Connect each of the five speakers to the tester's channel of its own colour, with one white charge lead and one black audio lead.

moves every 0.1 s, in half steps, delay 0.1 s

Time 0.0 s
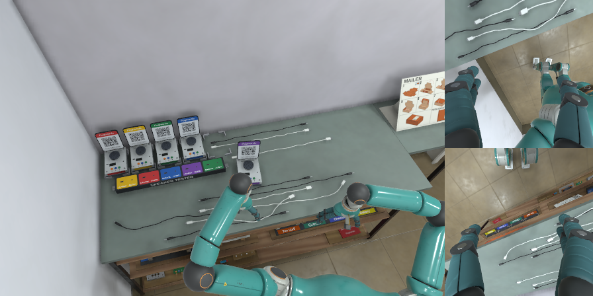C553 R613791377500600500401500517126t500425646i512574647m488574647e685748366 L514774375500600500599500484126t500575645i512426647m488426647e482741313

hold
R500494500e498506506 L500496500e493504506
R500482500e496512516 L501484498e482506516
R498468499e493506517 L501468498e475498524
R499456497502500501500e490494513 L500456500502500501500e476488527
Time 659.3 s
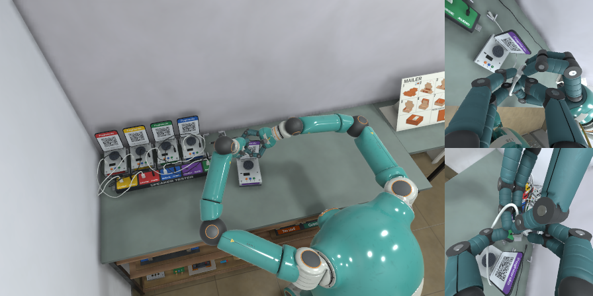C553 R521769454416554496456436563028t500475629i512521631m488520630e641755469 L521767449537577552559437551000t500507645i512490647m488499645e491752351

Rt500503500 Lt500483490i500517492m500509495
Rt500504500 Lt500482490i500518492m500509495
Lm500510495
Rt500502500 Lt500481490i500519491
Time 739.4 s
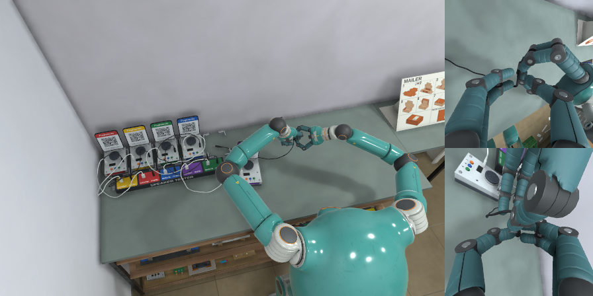C553 R585799489421554528483436575005t500486629i512508631m488509631e697785441 L582795482547582532586449504018t500519645i512483646m488483646e503755410

L500500500m500499500
L500500498t500499500m500503500
L502502496t500495500i500505500m500504500
L502502496t500494500m500505500
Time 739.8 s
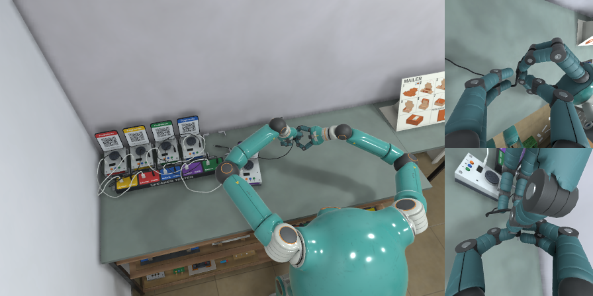C553 R585799489421554528483436575005t500486629i512509632m488509631e697785441 L582795481547582532586449504019t500518646i512483647m488480647e503755410

Li500505500m500505500
Lt500494500i500505500m500505500
Lt500494500i500505500m500505500
Lt500494500i500505500m500505500
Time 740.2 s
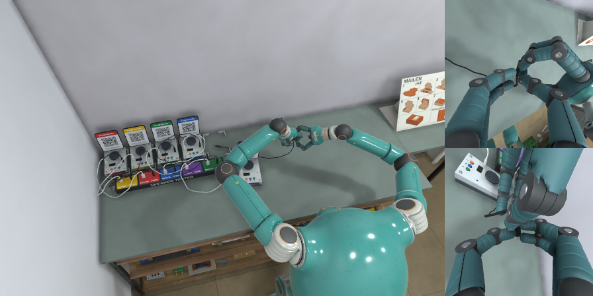C553 R585799489421554528483436575005t500487629i512509632m488509631e697785441 L582795481547582532586450504007t500512646i512488647m488485647e503755410

Lt500494500i500500499m500506500
Lt500494500m500506500
Lt500494500m500506500
L500500500m500507499
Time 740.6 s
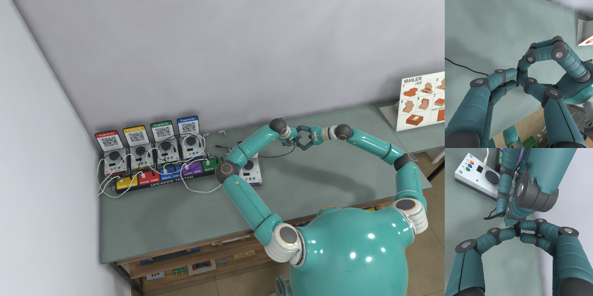C553 R585799489421554528483436575005t500487629i512509632m488509631e697785441 L582795481547582532586449504000t500505646i512488646m488490648e503755410

Ri500496498 Lt500499499m500507499
Lt500500499m500508499
Li500500501m500508499
Lt500490496i500504499m500506497
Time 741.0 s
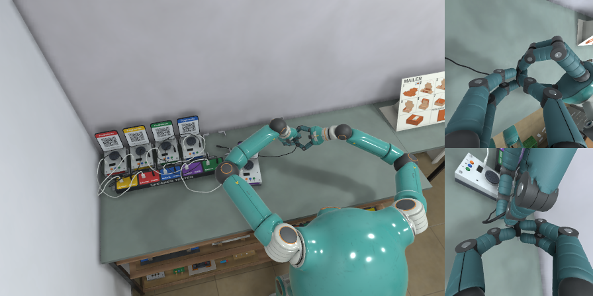C553 R585799489421554528483436575005t500487629i512509632m488509631e697785441 L582795481547582532586450504000t500506647i512488646m488494648e503755410

Lt500486494i500507497m500508495
Lt500486494
hold
hold
